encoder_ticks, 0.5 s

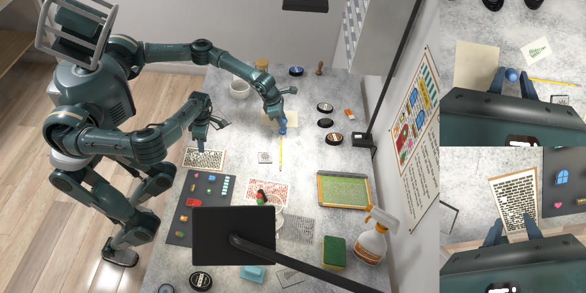R joints 108 17 -107 101 105 -75 -103, 413 -17 65, 0 0 -100, 4 -100 0, 44. L joints 89 17 -93 50 -103 66 36, 705 158 51, 43 0 -90, 0 -100 0, 32. Torso joints 262. Base. Camera 663 -948 1086, -13 67 -73, 98 18 -2
3273,2241,828,3195,3240,1189,877,44,3065,2244,990,2612,879,2800,2454,32,262,0,0,2048

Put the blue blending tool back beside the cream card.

3273,2242,828,3196,3240,1190,877,44,3065,2244,990,2611,878,2800,2456,23,262,0,0,2048
